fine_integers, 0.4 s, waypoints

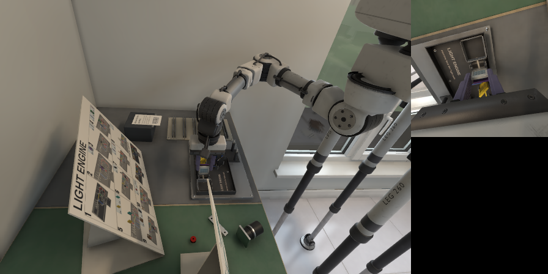R 650 -42 865, 0 0 -100, 100 -1 0, 35. Base. Camera 751 476 1389, -14 -79 -60, -99 10 10
64960,-4190,86503,22245,22126,7,3489,0,0,0

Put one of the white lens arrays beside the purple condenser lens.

64938,-4212,85447,22241,22123,-9,2498,7,-1,0
